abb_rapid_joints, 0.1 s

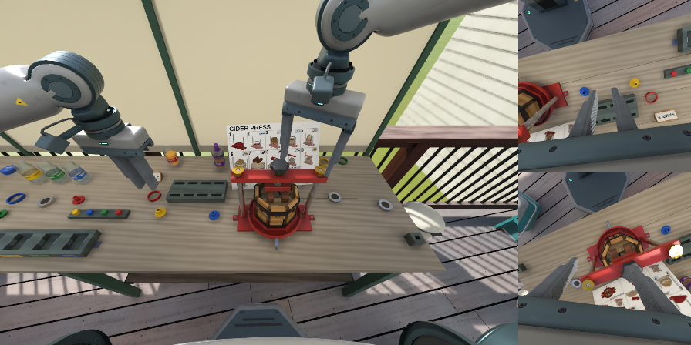R joints 137 31 -115 124 126 -72 110, 438 -117 384, 1 0 -100, 53 85 1, 100. L joints 99 61 -79 131 -75 101 -115, 442 297 306, 0 0 -100, 11 99 0, 26. Torso joints 738. Base. Head -1 46. Camera 135 -1 664, 69 -1 -72, -2 -100 0
T_ROB_R: MoveAbsJ [137.4,30.9,-114.5,123.6,125.5,-72.4,110.4], vmax, fine, tool0;
T_ROB_R: g_MoveTo 100.2;
T_ROB_L: MoveAbsJ [98.7,60.9,-79.4,130.6,-75.1,100.7,-114.6], vmax, fine, tool0;
T_ROB_L: g_MoveTo 26.3;
Set_torso [737.6];
Set_base [0.0,0.0,0.0];
Set_head [-1.1,46.0];

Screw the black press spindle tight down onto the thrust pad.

T_ROB_R: MoveAbsJ [139.7,34.0,-114.9,128.5,126.2,-72.2,111.6], vmax, fine, tool0;
T_ROB_R: g_MoveTo 102.1;
T_ROB_L: MoveAbsJ [98.5,61.0,-79.5,130.5,-75.3,100.6,-114.8], vmax, fine, tool0;
Set_torso [739.1];
Set_base [0.0,-0.1,0.0];
